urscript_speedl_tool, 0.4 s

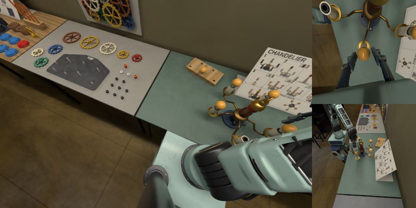R 589 498 123, 0 100 0, 24 0 97, 56. Base. Camera 683, 0 90 44, 100 0 0

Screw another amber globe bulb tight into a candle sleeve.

speedl(in_tool([0.000, 0.000, 0.000, -0.01, 0.00, 0.00]), a=5)
rq_move(183)
set_base([0.000, 0.000, 0.000])
